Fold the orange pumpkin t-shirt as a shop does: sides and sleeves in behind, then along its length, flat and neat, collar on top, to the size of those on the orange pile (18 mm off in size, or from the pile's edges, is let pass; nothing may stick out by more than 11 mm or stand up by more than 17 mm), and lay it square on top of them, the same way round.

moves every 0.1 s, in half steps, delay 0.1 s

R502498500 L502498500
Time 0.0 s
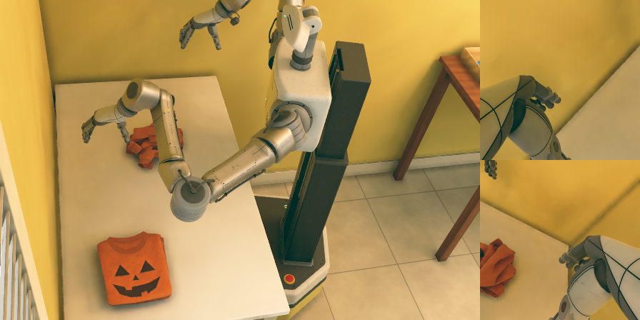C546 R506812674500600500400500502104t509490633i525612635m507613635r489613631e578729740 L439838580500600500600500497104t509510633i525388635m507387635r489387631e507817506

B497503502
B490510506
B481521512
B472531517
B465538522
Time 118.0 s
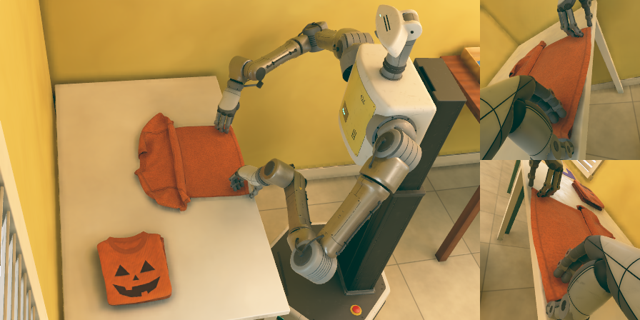C546 R538896665499600497462497408039t514523634i525578635m507578635r489579631e620832734 L556896585497600503573504432039t514477634i525422635m506422635r488421631e596845481

R502500498
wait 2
Rt501504500i500497500m500496500r500496500 Lt500497500i500503500m500504500r500503500
R502502500t501505500i500495500m500495500r500495500 Lt501495500i500504500m500505500r500505500
Rm500495500r500495500 Li500504500m500505500
Rt501505500i500495500m500495500r500495500 Lt501496500i500505500m500505500r500505500
Rt501505500i500495500m500495500r500495500 Lt501496500i500505500m500505500r500505500
Rt501505500i500495500m500495500r500495500 Li500505500m500506500r500505500
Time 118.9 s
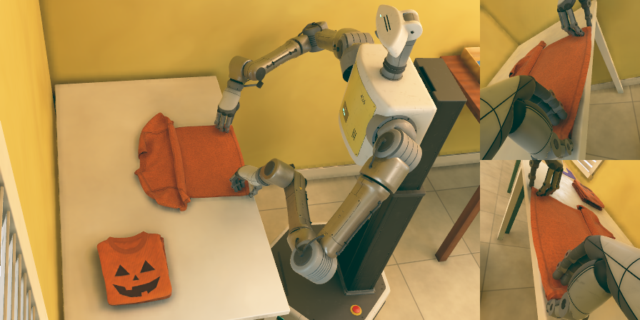C546 R538896665499600497462497408031t515526634i525573635m507573635r489573631e620832734 L556896585497600503573504432030t515473634i525426635m506427636r488426631e596845481

Rt501506500i500495500m500494500r500495500 L502502498t501496500i500505500m500506500r500505500
R502500498t501506500i500494500m500494500r500495500 Lt501496500i500505500m500506500r500505500
Rt501506500i500494500m500494500r500495500 Li500505500m500506499r500505500
R502502498t501506500i500494500m500494500r500494500 Lt501496500i500506499m500506499r500505500
R504502500t501505500i500493500m500494500r500494500 Lt501496501i500506500m500506500r500505500
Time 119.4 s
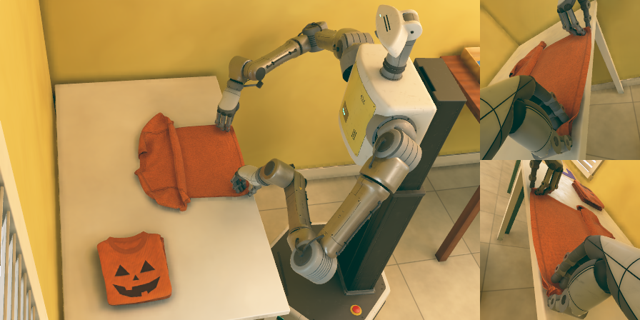C546 R538895665499600497462497408016t516534635i525566636m507565636r489565632e620832734 L556895585497600503573504432018t516467634i525433636m507435636r488435631e596845481

Rt501506499i500493499m500494499r500494500 L502502498t501496500i500506500m500505500r500505500
Rt501506500i500492499m500493499r500494500 Lt501495500i500506500m500505500r500505500
Ri500492499m500494499r500494500 L502504498t501494499i500507499m500506499r500505500
Rt501504500m499494500r500494500 Lt501495500i500508499m500506499r500505500
Rt501506500i499498499m499494500 Lt501496500i499507499m500506499r500505500
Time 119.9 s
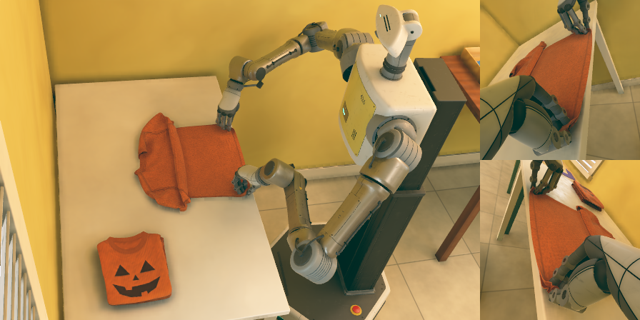C546 R538895664499600497462496408001t517541635i526559636m507557635r489555632e620832734 L556895586497600503573504432005t517461634i526440636m507442636r488442631e596845481

Rt501507500 Lt501496500i499506499m500506500r500505500
Rt501508499i499500499m500499499 Lt501494500i499502499
Rt501512496i499492498m500495498 L502502496m499501499
Rt503526489i497483494m500490495 L502504496500500498500t502483494i497511496m499506497
R502502500t505537481i494476490m499486493 Lt504469486i495520492m499511494
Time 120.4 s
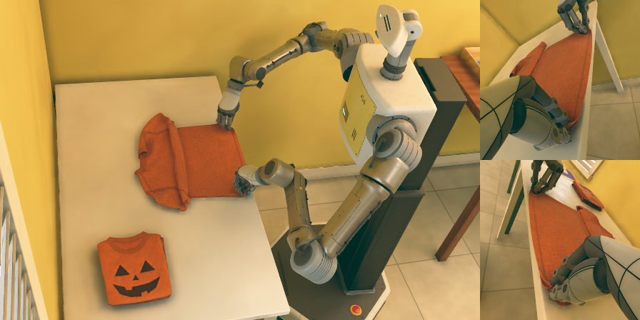C546 R538895665498600497462497408000t517543636i526558636m506556636r489551632e620832734 L556895586497600503573504432000t517460636i526442636m507445637r488448632e596845481

Rt506541478i493477489m498485492 Lt505460478i493526488m499515492
Rt505540478 L502502498t505460479
Rt505540478 Lt505459479i491522489
Rt505540478 Lt505460479m501514493
Rt505540479 Lt505460479
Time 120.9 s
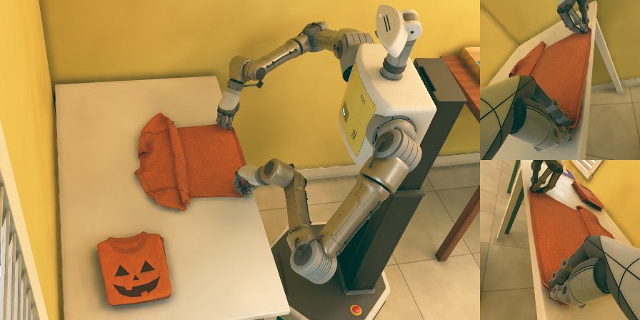C546 R538895665499600497462497408000t517543635i526554636m509555636r489551632e620832734 L556895586497600503573504432000t517459635i527445636m504446636r488449632e596845481

Rt505540479 Lt505460479
Rt505540479 Lt505460479
Rt505540479 Lt505460479
Rt505540479 Lt505460479
Rt505540479 Lt505460479
Rt505540479 L502504496t505460479
Rt505540479 Lt505460479
Rt505540479 L502502496t505460479
Rt505540479 Lt505460479
Rt505540479 L502502498t505460479
Rt505540479 Lt505460479
Rt505540479 Lt505460479
Rt505540479 Lt505460479
Rt505540479 Lt505460479
Rt505540479 Lt505460479
R502494500500502500500t505540479 L502492496500498500500t505460479
R500478500498504500500t505540479 L500476496500496502500t505460479
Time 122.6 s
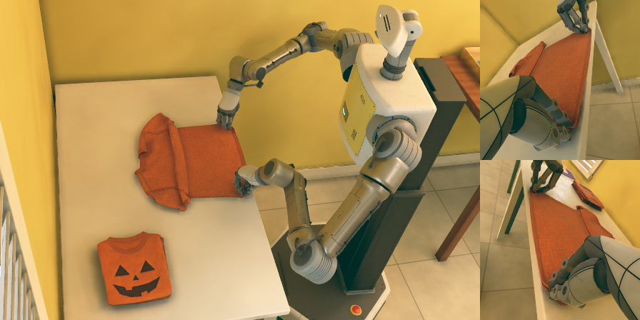C546 R538895665499600497462497408000t517543635i526554636m509555636r489551632e620832734 L556895586497600503573504432000t517459635i527445636m503447635r488449631e596845481

R496454498498506502500t505540479 L498452496502494504500t505461480
R492430498496506502500t505540479 L494430498502492504500t505462480
R490418496494508502500t505540479 L490420496502492504500t505462480
R484416495492508504500t505540479 L486418497504492506500t505462480e470472497
R480418495492508504500t505540479 L482418493504492508500t505462480e470468495
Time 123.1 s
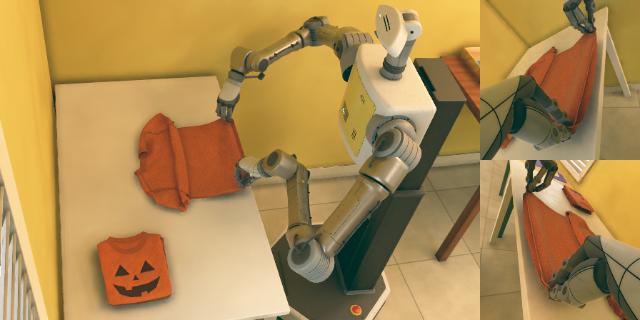C546 R537882664497600494457493410000t517543635i526554636m509555636r489551632e620826737 L554882585495600504577507437000t517457635i526446636m503449635r488450631e593842480

R476418495492508504500t505540479 L476418493504492506500t505462480e470466493
R472420493492508504500t505540479 L474420491504492506500t505462480e472466497
R468422491492508504500t505540479 L470420489504490508500t505462480e472464497
R466422491494510504500t505540479 L466420489504490508500t505462480e470462497
R466422491494510504500t505540479 L464422489506492508500t505462480e472460497
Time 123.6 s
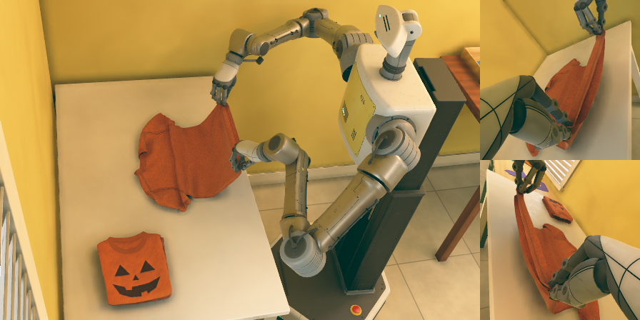C546 R529861663493599487451485414000t517543635i526554636m509555636r489551632e616819740 L547861583488599508581514443000t517457634i526446636m503449635r488450631e586834479

R466424491492508504500t505540479 L466424489506492508500t505463480e474458495
R464424491492508504500t505540479 L466424489504492506500t505463480e472456497
R464424491494508504500t505540479 L464426489502492506500t505463480e472456499
R462424489494506504500t505540479 L462426489502494508500t505463480e474456499
R460426490494506504500t505540479 L461426487504494508500t505463480e478454497
